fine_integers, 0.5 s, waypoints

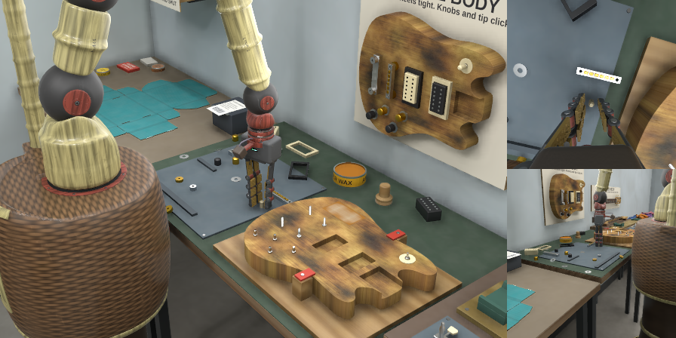R 459 -12 851, 0 0 -100, 45 -90 0, 26. Base. Camera -166 -1270 1695, 38 79 -47, 90 -44 -2
45876,-1241,85132,-30539,-7181,35,2640,0,0,0

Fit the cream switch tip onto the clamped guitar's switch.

45939,-1243,84904,-30567,-7334,146,43,-5,-17,-2
